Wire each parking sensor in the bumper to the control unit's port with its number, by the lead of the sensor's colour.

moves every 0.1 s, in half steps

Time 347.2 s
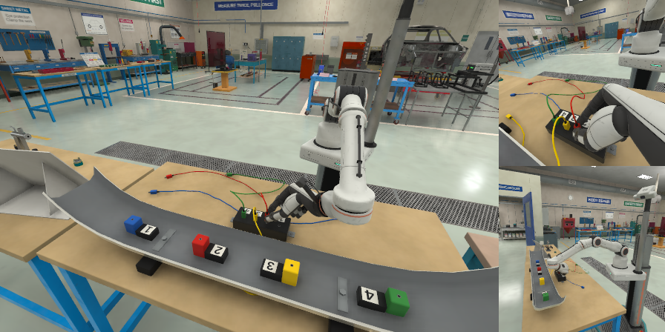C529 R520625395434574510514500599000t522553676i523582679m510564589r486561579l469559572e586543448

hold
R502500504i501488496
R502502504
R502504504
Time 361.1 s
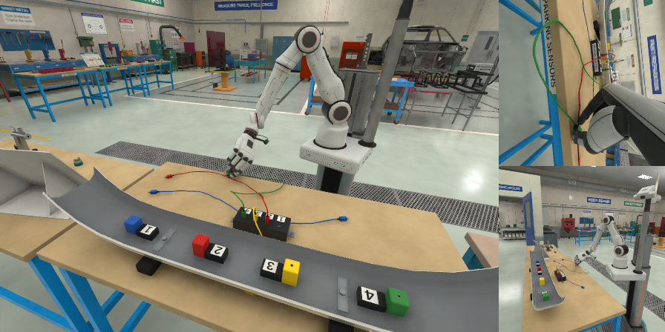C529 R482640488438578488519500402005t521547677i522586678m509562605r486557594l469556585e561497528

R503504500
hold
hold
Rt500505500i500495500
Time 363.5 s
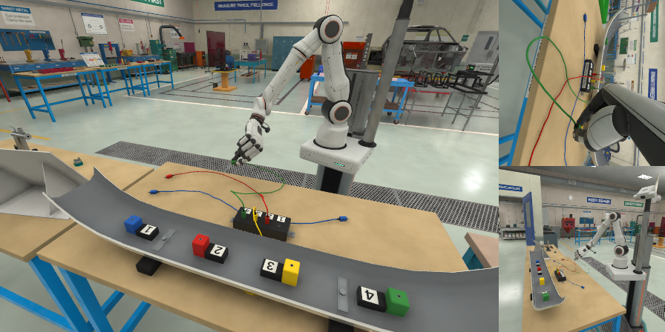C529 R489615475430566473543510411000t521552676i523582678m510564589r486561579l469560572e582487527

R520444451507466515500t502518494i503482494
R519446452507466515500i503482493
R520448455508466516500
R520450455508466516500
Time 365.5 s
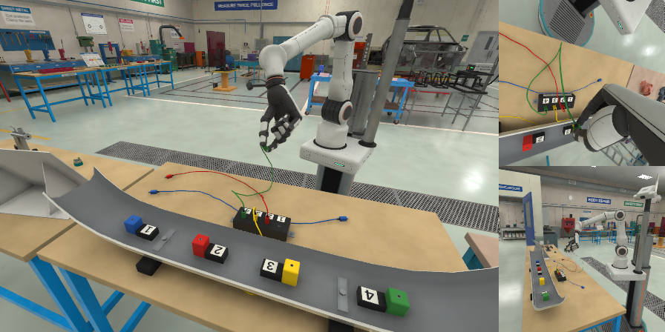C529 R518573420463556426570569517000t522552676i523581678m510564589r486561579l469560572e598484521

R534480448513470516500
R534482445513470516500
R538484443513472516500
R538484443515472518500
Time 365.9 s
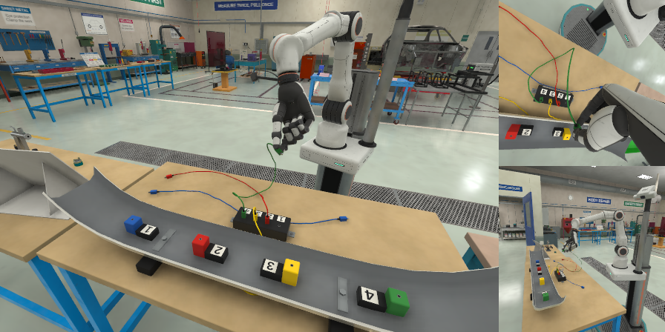C529 R525569409471559424557574536000t522552676i523581678m510564589r486561579l469560572e597485517

R540486443513472519500
R540488443513472519500
R543492442513472519500
R542492441513472519500
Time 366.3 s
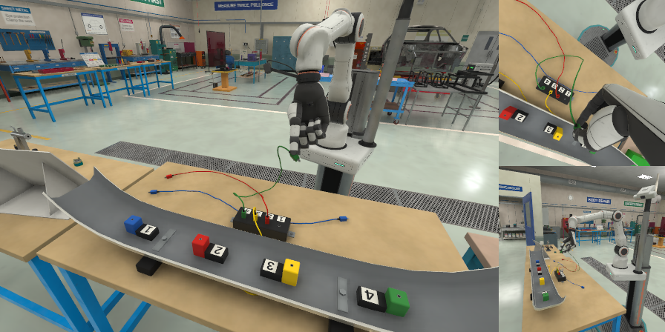C529 R535567395480564426533576557000t522552676i523581678m510564589r486561579l469560572e596486509

R544494441512474521500
R546498442514474522500
R548500443514476522500
R550504440513476524500
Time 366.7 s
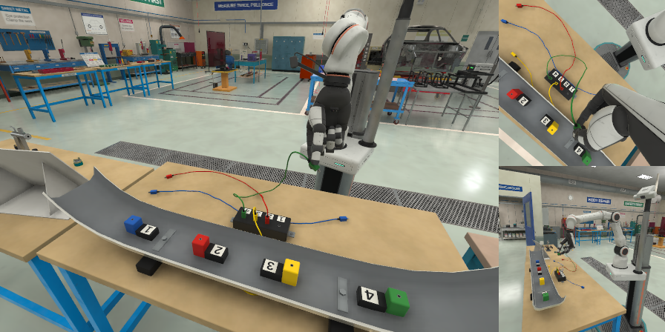C529 R546568381483569430508572569000t522552676i523581678m510564589r486561579l469560572e596489500

R552508441513476524500
R552512441513476524500
R552516444512476525500
R552522446513478526500t504519494i502483494
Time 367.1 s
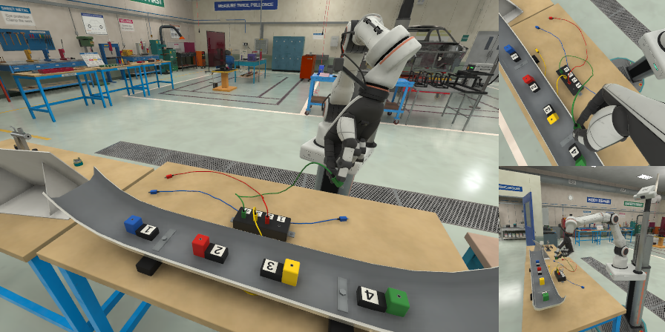C529 R557571368482573434481563575000t522552676i523581678m510564589r486561579l469560572e600493488

R553528449513478526500
R555534450513480526500
R554538455512480528500
R552542458512480528500
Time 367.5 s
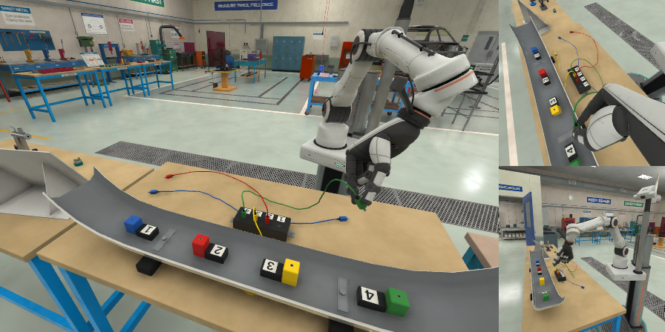C529 R569580358476576439457548576000t523553676i523582678m510564589r486561579l469560572e606501476

R549546461512482528500
R550552464514482529500t502518494
R550554467514482529500
R547554467511482530500
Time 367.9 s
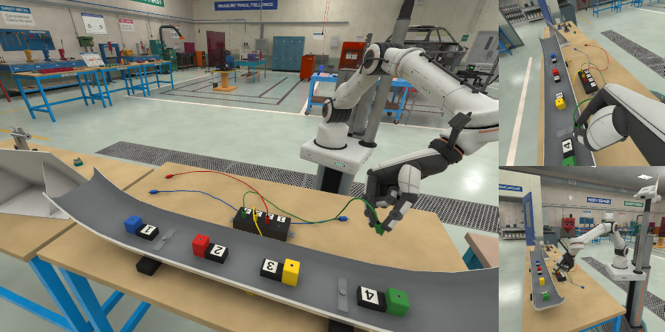C529 R580591350468576443438528573000t523552676i523582678m510564589r486561579l469560572e614511465

R547556467510482531500
R547560467508482530500
R541558466506484529500
R535560468506486529500
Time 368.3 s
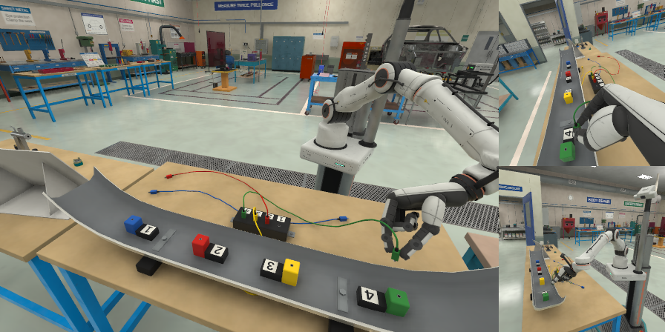C529 R589604342458571444425507566000t523552676i523582678m510564589r486561579l469560572e623524455

R525550476503488524500
R512532486501492516500t501518494
R503512495500496507500t500518494i503481494
R501502498t500512496i502486496
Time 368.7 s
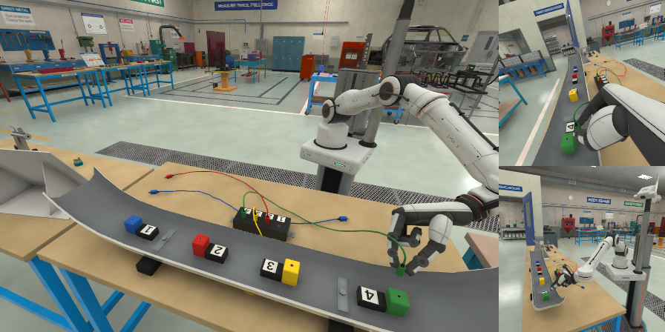C529 R591611338453567443421498562000t522553676i522582678m510564589r486561579l469560572e627534451

Rt500508498i502491498r499501499
hold
R499500504i501490497
R499498504499500502500t500509497
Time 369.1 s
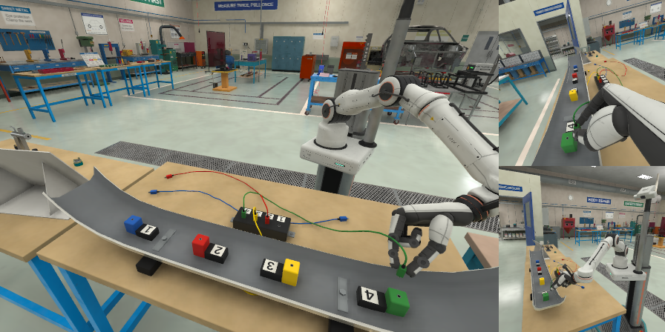C529 R592611338454567443421499562000t522552677i523582679m510564589r485561579l469560572e627534451

hold
hold
hold
R491500479503500500500t501511497i502488496
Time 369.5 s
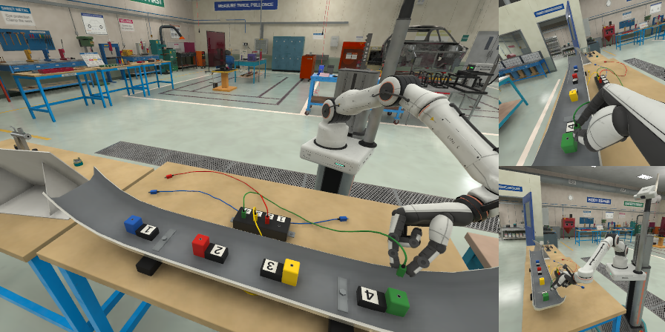C529 R591611338453567443421498562000t521552676i522582679m510564589r485561579l469560572e627534451

R481502457504500501500t501512497i502487496
R480508456503500502500t501514496i502485495
R486508471t502517495i503483494
R493506485499498502500t502519494i504481493
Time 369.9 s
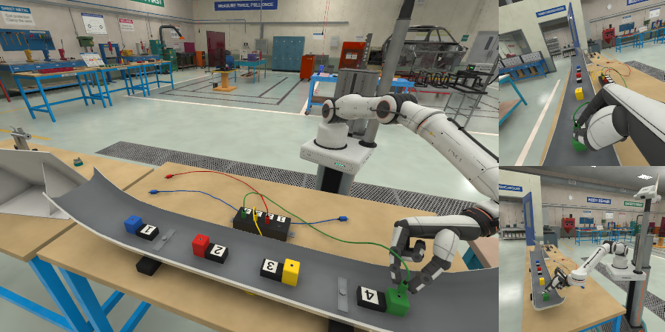C529 R588613329452568445422496562000t521552677i523582679m510564589r485561579l469560572e626548445

R496502495t502521493i504478492
R498500499t502519494i503480493
Rt501512497i501487496
Ri501488496
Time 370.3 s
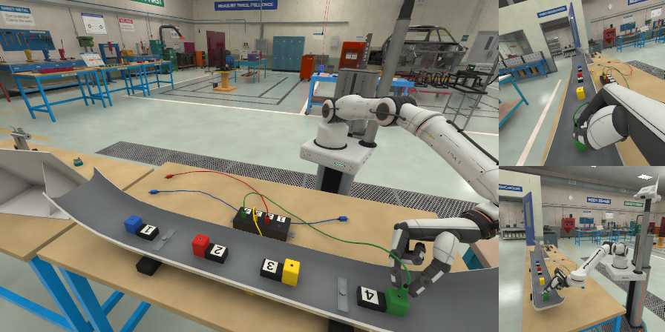C529 R588614328452568444421496562000t521552677i523582679m510564589r485561579l469560572e626550445

hold
Ri502487496
hold
R501496506
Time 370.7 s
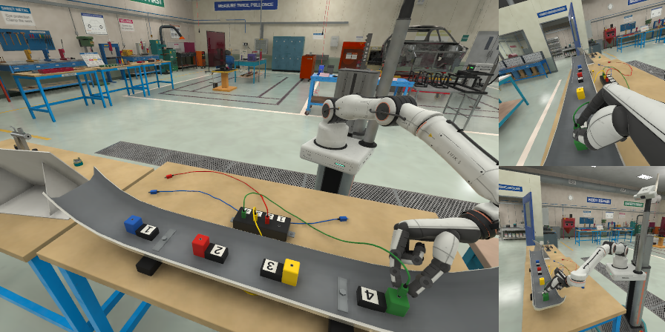C529 R588614328452568444421496561000t521552677i523582679m510564589r485561579l469560572e626550445

R500496507
hold
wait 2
R499498504
R499500504
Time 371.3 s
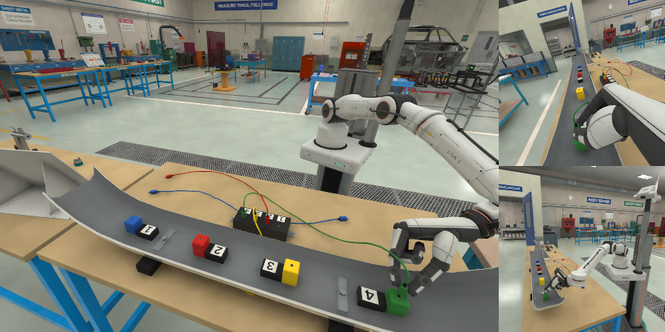C529 R588614329453568444421496561000t521552677i523582679m510564589r485561579l469560572e626549445

R500502503
R500506503
R500510503
R498512503
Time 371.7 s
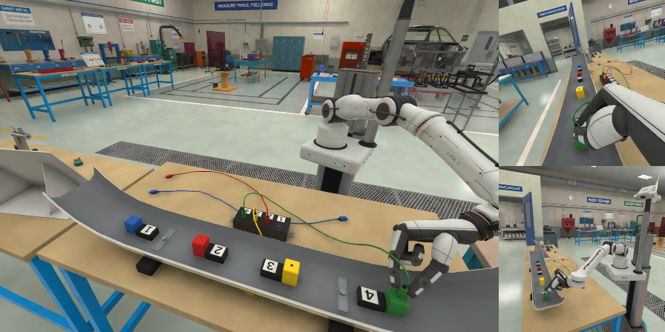C529 R588615328452568444421496561000t522552677i523582679m510564589r485561579l469560572e626550445

R498516503t501514495i502485495
R498518503t501516494i503483494
R499520504t501518494i503481493
R499522502t501521493i503478492
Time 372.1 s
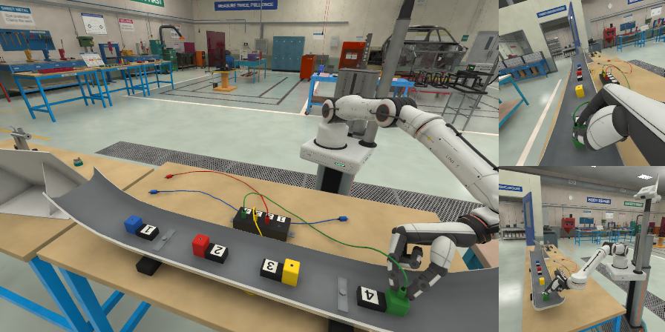C529 R588617329452567443421496562000t523552677i523581679m510564589r485561579l469560572e626551444

R499524502t501523492i503477491
R497528500t501525491i504474490
R496528502
R496522502
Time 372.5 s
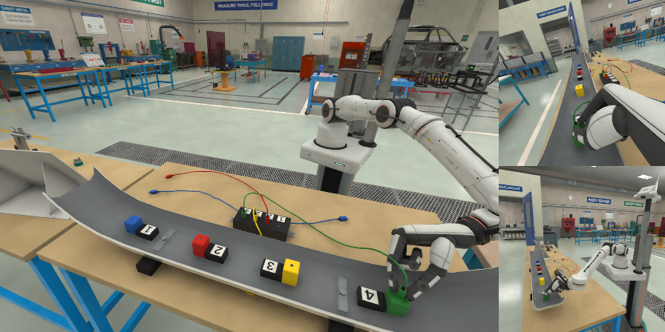C529 R588618328452567443421496561000t524553676i522582679m510564589r485561579l469560572e626552444

R496506502
R497492505
R497490505
hold
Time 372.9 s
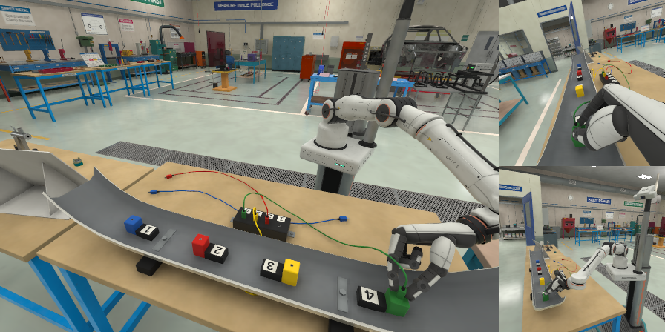C529 R588618329453568444421496561000t523553677i522581679m510564589r485561579l469560572e626551445

R498492503
hold
hold
R499496504
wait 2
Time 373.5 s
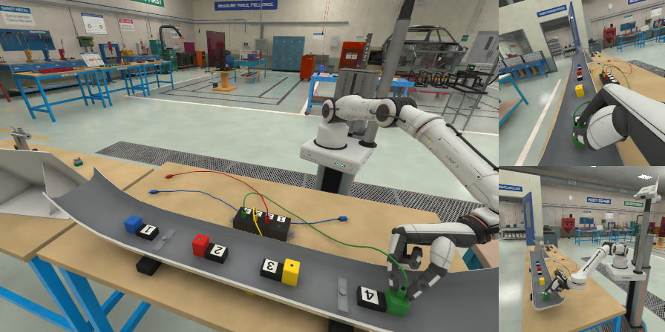C529 R588618328453568444421496561000t523553677i522581679m510564589r485561579l469560572e626551444

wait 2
R498496503t501522492i504477491m500500502r500500501l501499501
R498498503t500511496i502488495m499501505r500500504l502497504
Rt499499499i500500499m499498513r500497511l501498506
R501496506t499495500i500504500m500499508r500497511l501498507
R512478518t498495500i499504500m500500504r500498508l500499504
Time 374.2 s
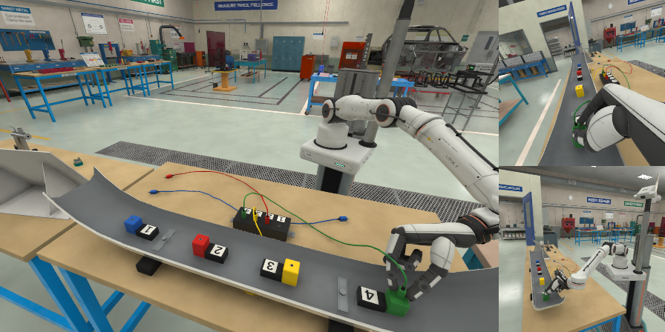C529 R588618329453568444421496561002t522549676i522583678m509562599r486558589l469557579e626551445

R524456532t498496500i499504500m500500503r500499504l500500502
R535436544502502497500t499499500i499502500m500500503l500500502
R541430553506504492500i500501500m500500503r500500502l501500502
R529444562510510483500m500500503r500500501l501500502
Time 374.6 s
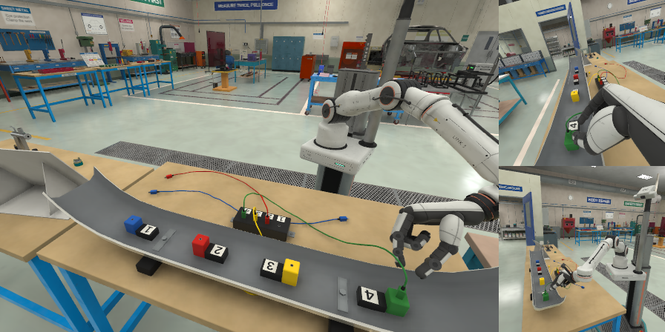C529 R595606337454570445422497562007t521546676i522586678m509563603r486557593l469556582e628535451

R507470566514514473500l501500502
R489494564517516468500
R483506562517516468500l500499502
R481514562517516468500
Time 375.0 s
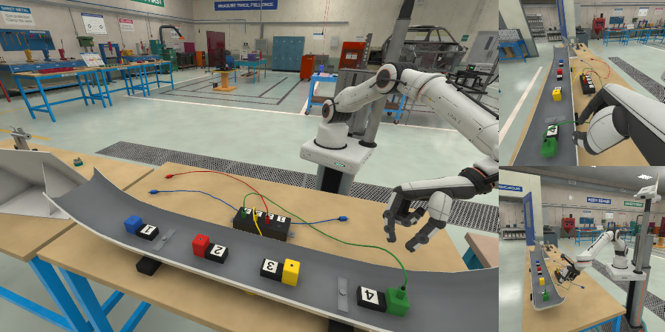C529 R595604352465584458429505570007t521547676i522586678m509562605r486557594l470556584e624524456

R478514558517516468500
R478516558517516465500
R477516560519514467500
R477516560517514468500
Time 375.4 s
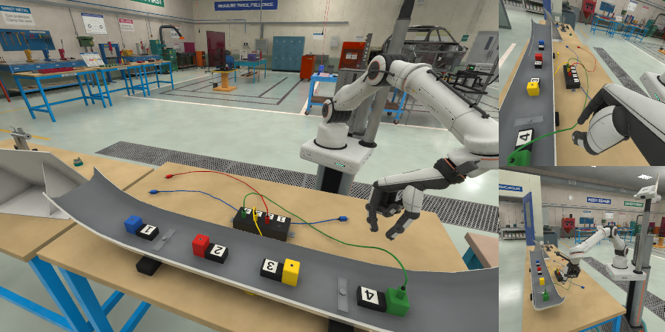C529 R591608363480594471438511578007t521547676i522586678m509562605r486557594l469555585e616518458

R478516558517516468500
R477516560517516468500
R476518559517514468500
R477518557517514468500
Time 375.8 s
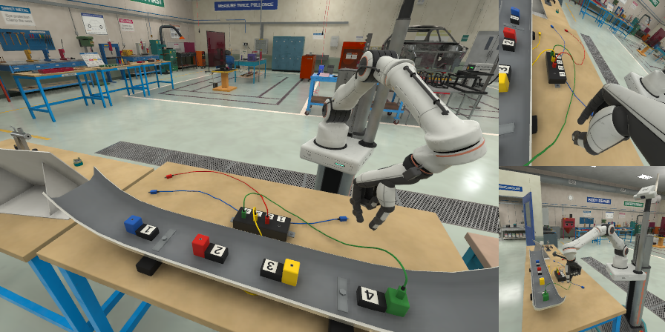C529 R587612378503599486452514587007t521547676i522586678m509562605r486557594l469555585e607516460

R476518559517516468500
R477520560516516470500
R477520560515514469500
R477518560516514467500
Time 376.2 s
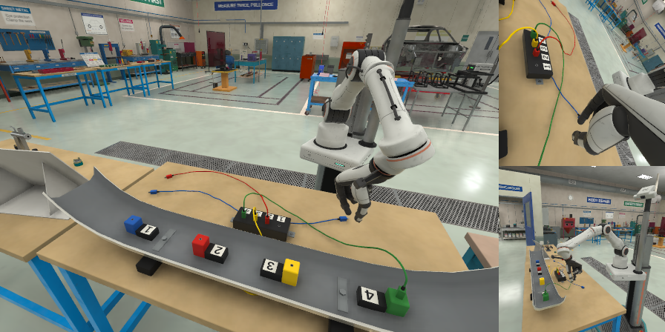C529 R584616389522597495464513592007t521547676i522586678m509562605r486557594l469555585e598516461

R476520559517514468500
R477524560517514468500
R480524559516514470500
R484530557516514470500
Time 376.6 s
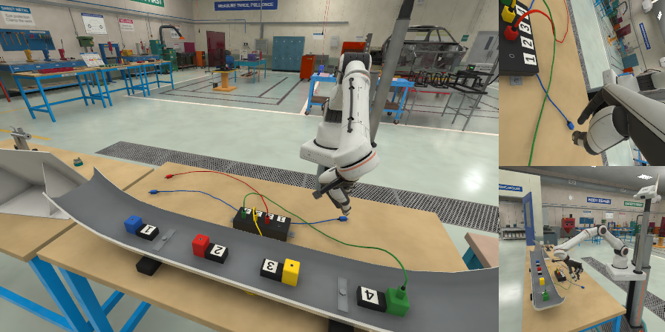C529 R580621404548588504479507598007t521547676i522586678m509562605r486557594l469555585e588519461

R489534551515514472500
R497530535512510479500
R503520517508506486500
R504510508505502493500
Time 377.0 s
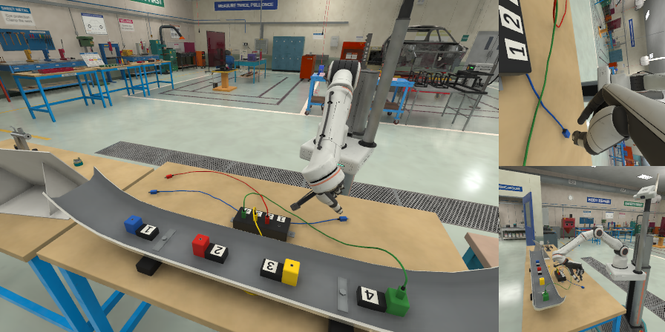C529 R579627411562578507488501599006t521547676i522586678m509562605r486557594l469555585e581525459

R502504504
R500498503500500500500
hold
hold
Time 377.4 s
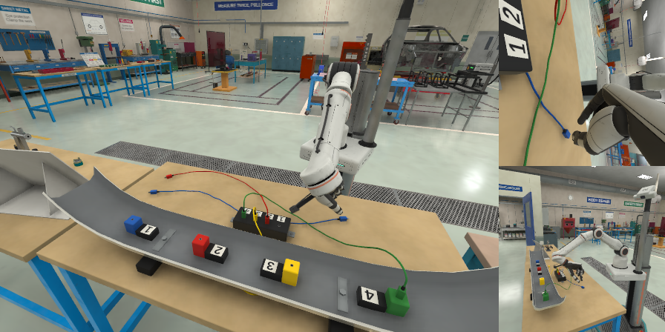C529 R580628411563577507488500599006t521547676i522586678m509562605r486557594l469555585e581526459

hold
R519522504
R535544505500502500500
R534548507
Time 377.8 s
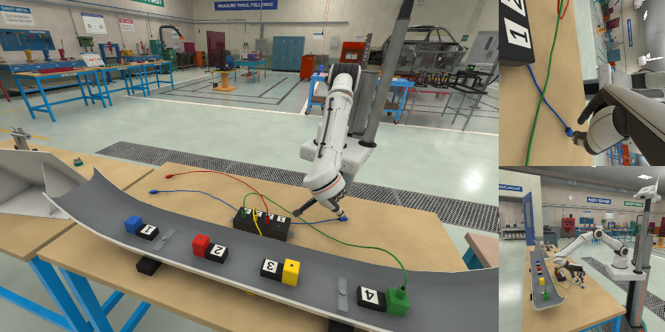C529 R584633412563577507489500599006t521547676i522586678m509562605r486557594l469555585e582527457

R523538506499502502500
R512526504
R505514503
R500506503
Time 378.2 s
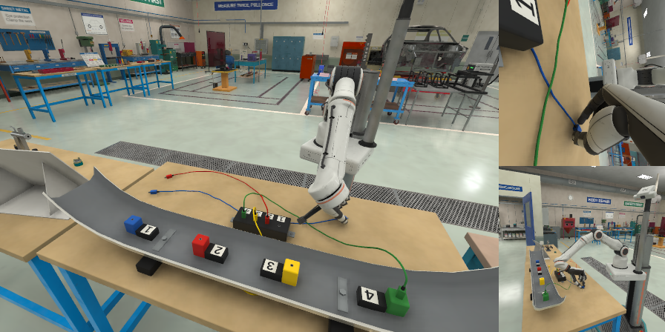C529 R587639412562578507489500599006t521547676i522586678m509562605r486557594l469555585e583528456

R500504503i500499500
hold
hold
Rt501505500i501495500
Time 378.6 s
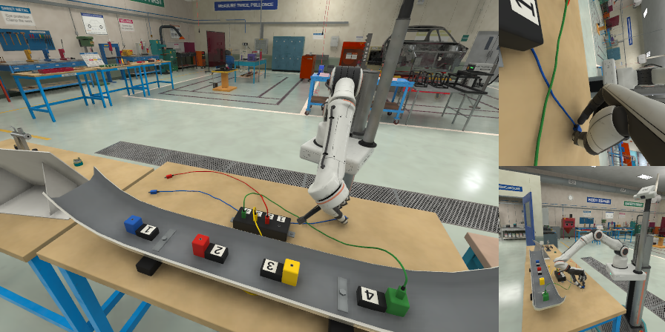C529 R587639412563578507490500599006t521547676i522586678m509562605r486557594l469555585e583529456

hold
Ri501494500
Rt500504500i501493499
Rt500499500i501496499
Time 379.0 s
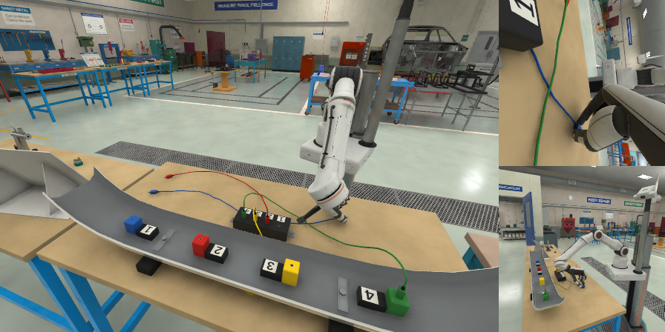C529 R587639412562578507490499599001t521551677i522584679m509562605r486557594l469555585e583529456

Rt501506498i502490497m500499499r500500498l501500499
Rt501513495i503484494m500499495r500500496l501501496
Rt502518494i504479493r500500496
Rm500500495r500500496l501501496
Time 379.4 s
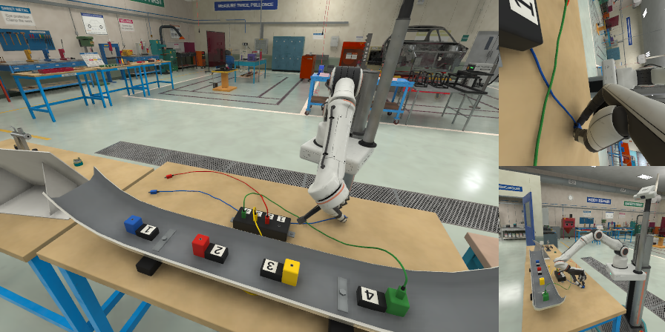C529 R587639412563578507490499599000t522553676i522583679m509562600r486557590l470556581e583529456

Rm500500496r500500496l501501496
Ri503480493m500500496r500501496
Rm500500496r500501496l500501497
Rm500500496r500501496l500501497
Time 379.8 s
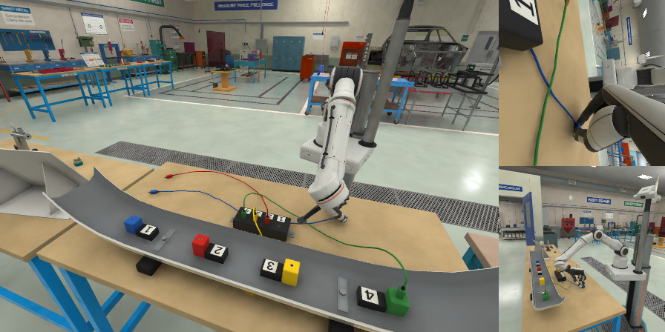C529 R587639412563578507490499599000t522553676i522583679m509562595r486558585l470558577e583529456

R499494502496498499500m500500496r500501496l500501497
R496472502490496500500m500500496r500501496l500501497
R493458503484492501500t501513496i503483494m500501496r499501497l500501497
R492460504474484502500t501515495i503481493r499502498
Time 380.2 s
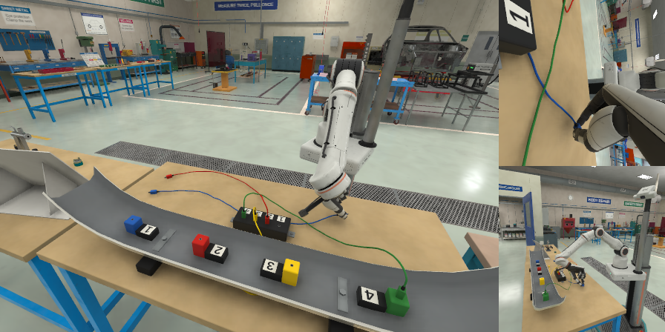C529 R586634412562578503485508598000t522553676i522582678m510563590r486559580l469559573e584523459

R492472504470480501500t501516495m500501498
R490478500469480502500r500502499
R487484498469480502500
R485486497468482504500
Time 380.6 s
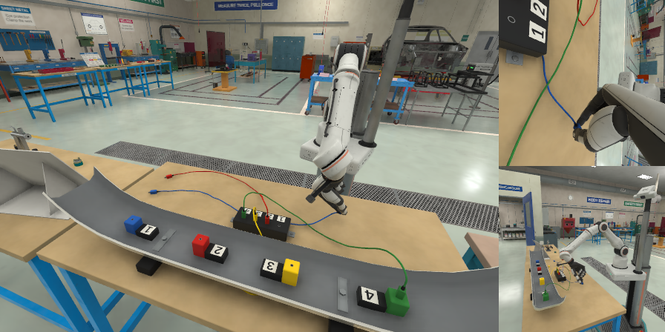C529 R584630411562578494470531590000t522553676i522582678m510564589r486561579l469559572e586512468

R483490496466484503500
R483490496465484505500
R483492496465484507500
R482492495467486509500
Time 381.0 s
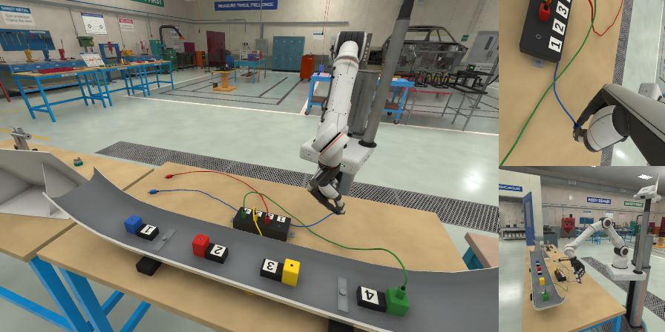C529 R580629408562576481458552575000t522553676i522582678m510564589r486561579l469559572e588503477

R481494496467488509500
R481494496464488509500
R482492495465490512500
R480494493466492513500
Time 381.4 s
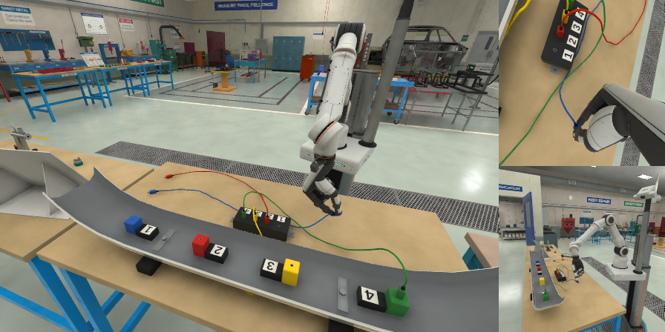C529 R576628406559573466449566554000t522553676i522582678m510564589r486561579l469559572e590496487

R480494493465492515500
R479494492467494516500
R477494494467494519500
R477496494469496520500
